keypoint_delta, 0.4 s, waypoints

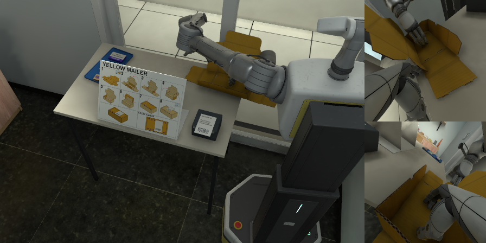R 294 1282 1233, 0 100 0, -92 0 40, 61, tips 13 15 134, 25 97 135, 6 86 134, -11 89 131. L 71 1268 1411, -19 98 7, -93 -20 31, 104, tips 7 25 126, 24 -129 124, 6 -129 124, -11 -130 120. Base. Camera 2090, -1 79 61, 100 1 0

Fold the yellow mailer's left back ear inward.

R501512501492500501513501493t501501500i500488500m500499501r500498500 L495508425520514493529491513t500503499i501501500m500500500r500501501 B500500500
